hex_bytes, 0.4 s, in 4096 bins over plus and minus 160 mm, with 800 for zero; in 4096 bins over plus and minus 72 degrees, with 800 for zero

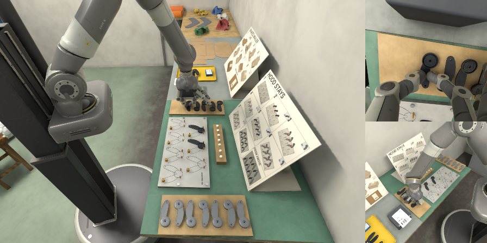R -6 650 840, 2 100 0, 100 -2 3, 0, tips 0 -13 176, 30 113 166, 0 11 178, -30 115 165. Base. Camera 1485, -4 68 73, 100 6 0

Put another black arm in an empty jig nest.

76B8006898017FD845FFF8008008008008017F48008008008007E7810800800800
